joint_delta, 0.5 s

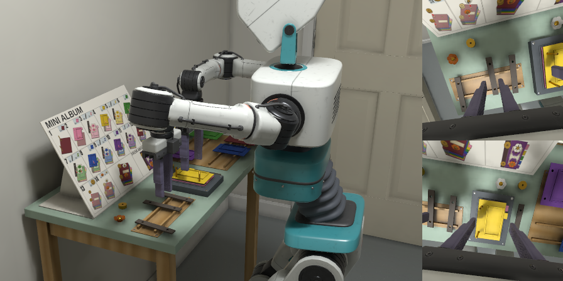R joints 89 19 -86 111 90 -94 97, 361 -25 65, 1 0 -100, -8 -100 0, 86. L joints 112 44 -114 122 -81 75 -115, 372 170 54, 0 0 -100, -16 -99 0, 30. Torso joints 296. Base. Camera -188 1409 728, 30 -88 -36, -95 -32 0

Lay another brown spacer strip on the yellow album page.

R507664510487511491324466 L495409534477525499566500 B500500500
